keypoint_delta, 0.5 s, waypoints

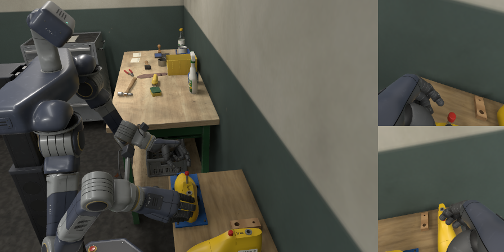R -50 572 581, 21 72 67, 96 0 -29, 81, tips 15 -2 124, 21 95 126, 4 95 125, -12 95 122, -27 93 108. L -34 656 829, 51 64 -58, -79 7 -61, 20, tips 15 -23 124, 15 -71 126, 6 -43 73, -10 -41 64, -22 -40 58. Base. Camera 823, -1 51 86, 100 2 0

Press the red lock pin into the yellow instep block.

R501500500503500498495501502t500500500i500500500m500500500r500500500l499503498 L489489513499500500499501500t500500500i500500500m500500501r500500500l500501501 B500501500
